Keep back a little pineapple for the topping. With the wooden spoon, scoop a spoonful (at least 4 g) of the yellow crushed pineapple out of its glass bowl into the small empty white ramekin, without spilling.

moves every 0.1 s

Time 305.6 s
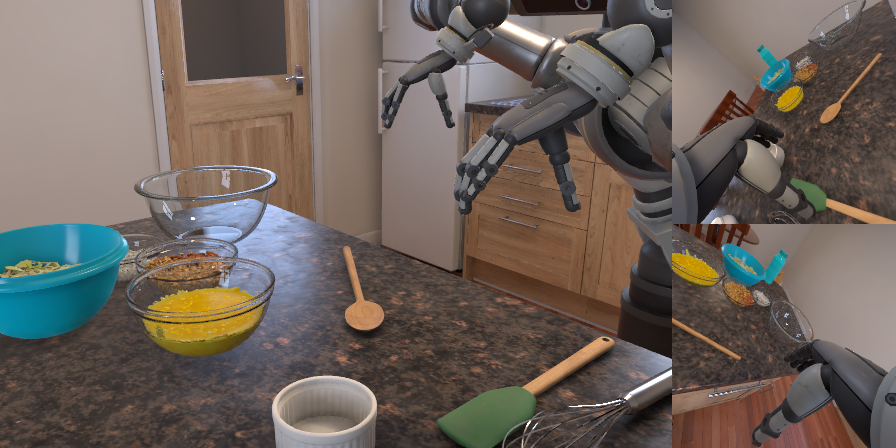C519 R532543502500600500401500513081t513490603i518589604m503590605r489590602l476588586e548496578 L541545393500600500599500487080t513510603i518411604m503410605r489410602l476412586e619556376

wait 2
Li501500500r500509501l500502501
Lm501500500r500536496l502520506
L500500500i502500500m502500500r502554473l505545497
Lr502545457l506552473
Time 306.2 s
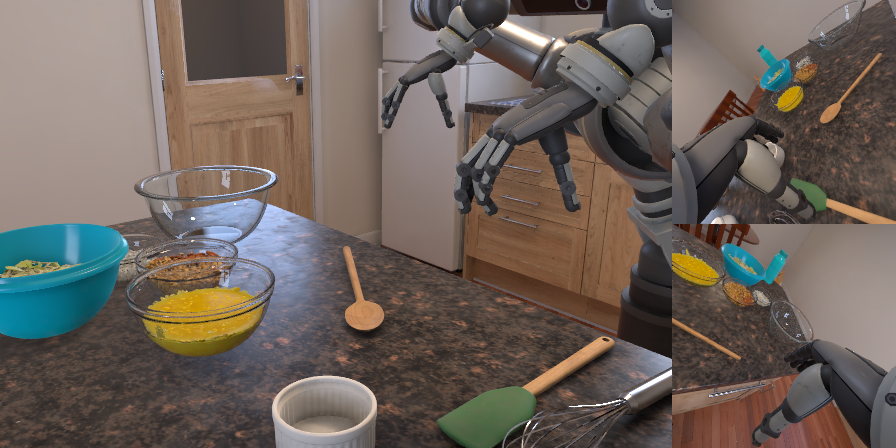C519 R532543502500600500401500513081t513490603i518589604m503590605r489590602l476588586e548496578 L541545393500600500599500487080t513510603i519411604m504411605r489446597l478434591e619556376

Lr502521461l504534460
hold
Ll500500487
Li500501501r500499496l500499496
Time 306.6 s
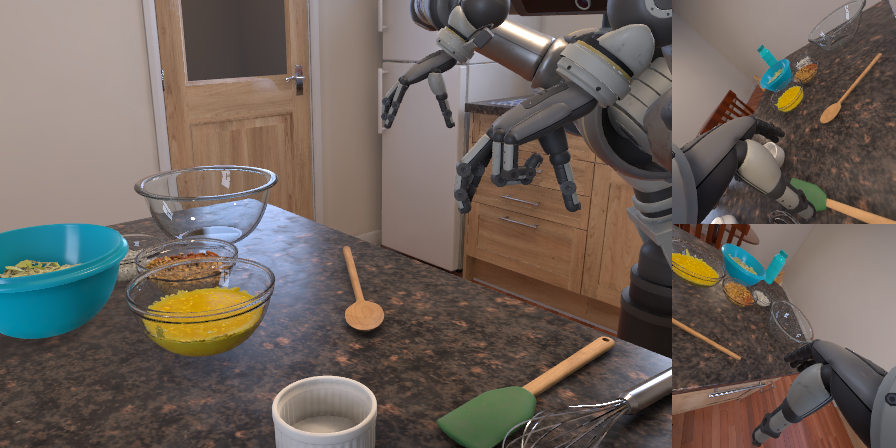C519 R532543502500600500401500513081t513490603i518589604m503590605r489590602l476588586e548496578 L541545393500600500599500487080t513511603i520411604m505411605r491467558l482468552e619556376

L498502504t500497501i500506501m500504500
L494504510500499500500t500493501i500510501m500507500
L488508520500498500500t500490501i500511500m500510500
L482513531500498500500t500489500m500511500
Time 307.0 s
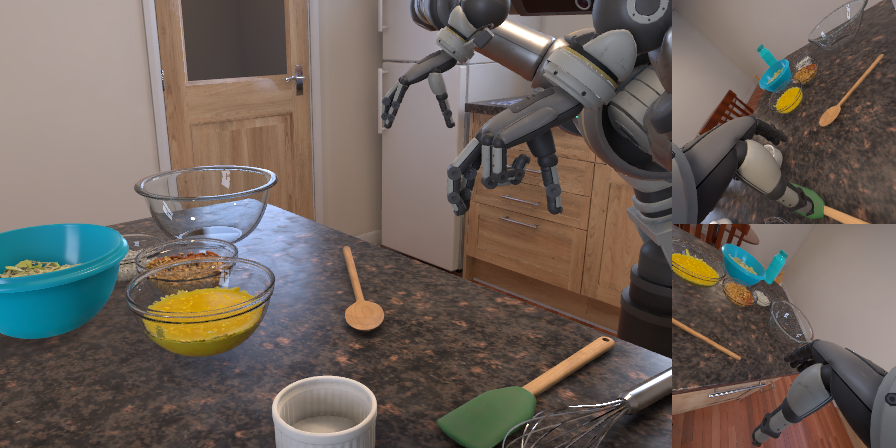C519 R532543502500600500401500513081t513490603i518589604m503590605r489590602l476588586e548496578 L539547397500600500599500488072t513504605i520422606m505417605r491466556l482467551e618555376

L478516538500497500500t500489500i500506499m500511500
L476517541500496500500t500489500i500507500m500511500
L475518542500496500500t500489500i500510500m500511500
L475518543500497501500t500497500i500501500m500501500l500500499
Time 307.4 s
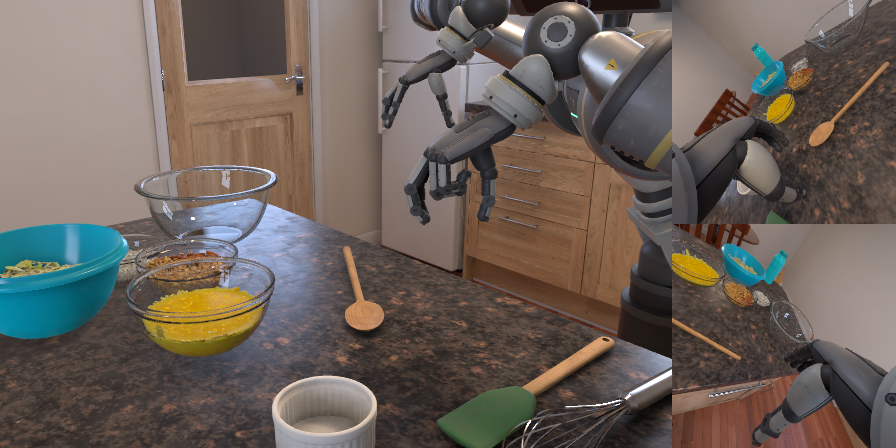C519 R532543502500600500401500513081t513490603i518589604m503590605r489590602l476588586e548496578 L528555414501600500600499493047t513491605i520431605m505431605r491466556l482467551e609548374

L475518543500497501500t501486499i500507500m500506499r500500499l500500498
L475518543501496500500t499500500i500502500m500502500r500501500l501500500
L475518543501496500500t500498500i500505500m500505500
L475518543500497500500t500492498i500505499m500505499r501500500l501500500
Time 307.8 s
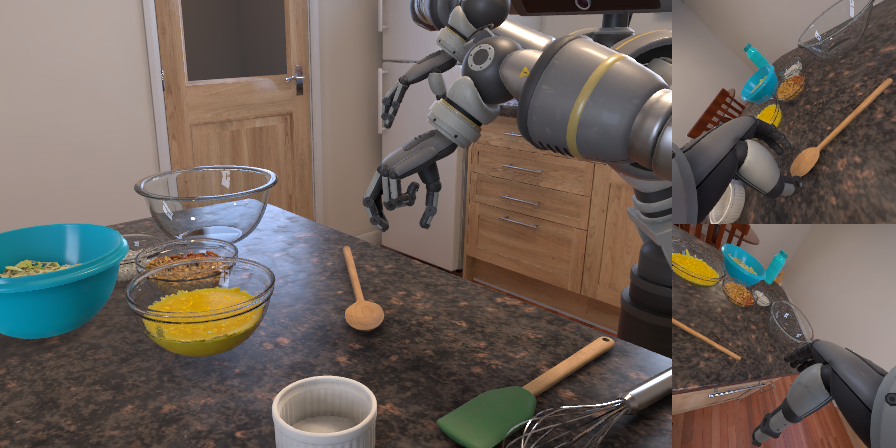C519 R532543502500600500401500513081t513490603i518589604m503590605r489590602l476588586e548496578 L517563433501600500600499499038t513486604i520435605m505435605r492467556l482467550e592534373

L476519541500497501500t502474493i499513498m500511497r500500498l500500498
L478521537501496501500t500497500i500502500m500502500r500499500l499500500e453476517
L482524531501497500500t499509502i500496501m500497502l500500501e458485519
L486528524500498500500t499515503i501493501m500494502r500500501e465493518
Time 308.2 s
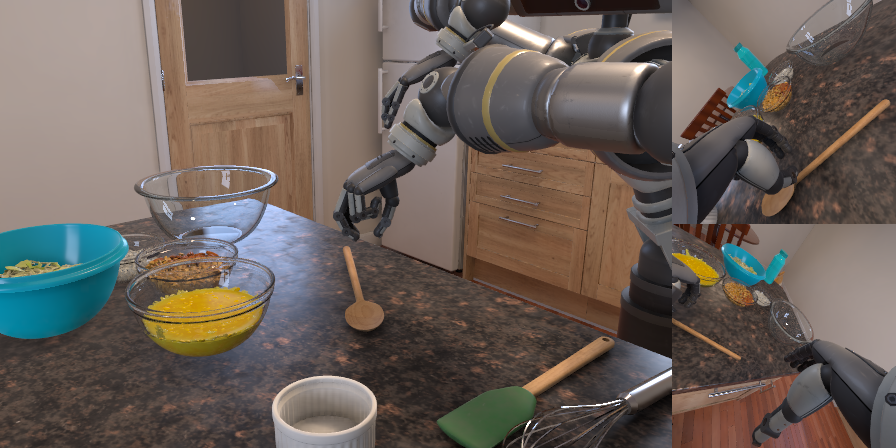C519 R532543502500600500401500513081t513490603i518589604m503590605r489590602l476588586e548497578 L508572449501600500600499503024t513476603i519440605m505440605r492466555l482467550e571523380

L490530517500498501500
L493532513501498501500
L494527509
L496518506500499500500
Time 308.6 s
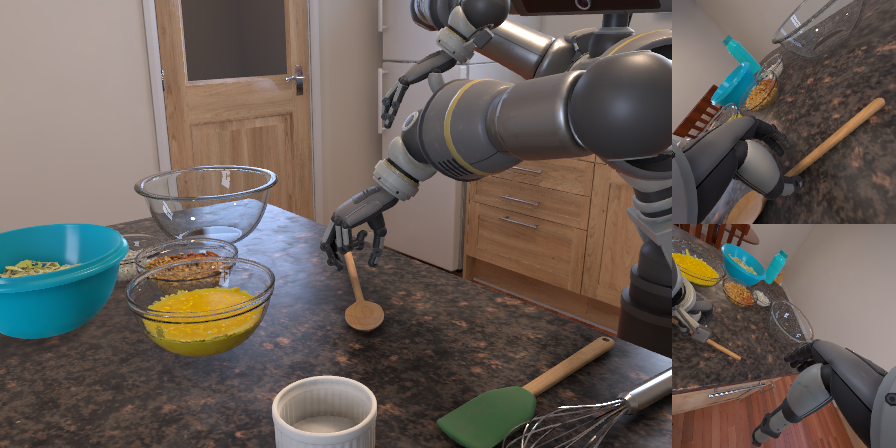C519 R532543502500600500401500513081t513490603i518589604m503590605r489590602l476588586e548496578 L504585456500600500600500506035t513484604i520437605m505437605r492466556l482467550e561523386

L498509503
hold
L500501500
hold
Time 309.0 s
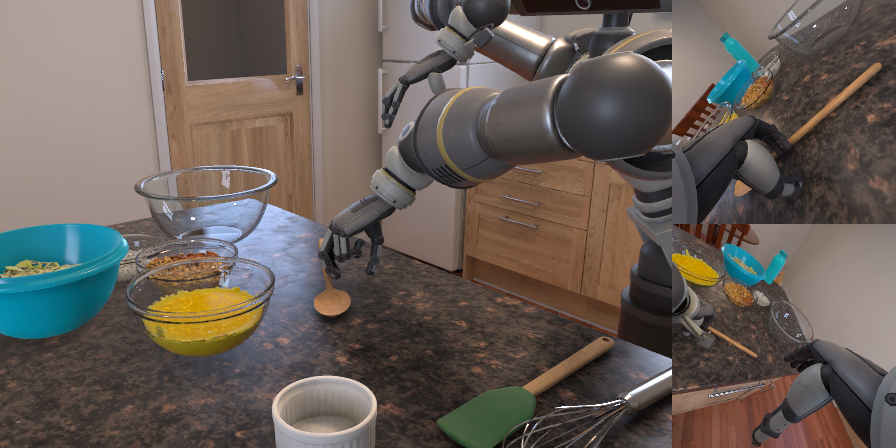C519 R532543502500600500401500513081t513490603i518589604m503590605r489590602l476588586e548496578 L504587456500600500600500506035t513484604i520437605m505437605r492466556l482467550e559523387

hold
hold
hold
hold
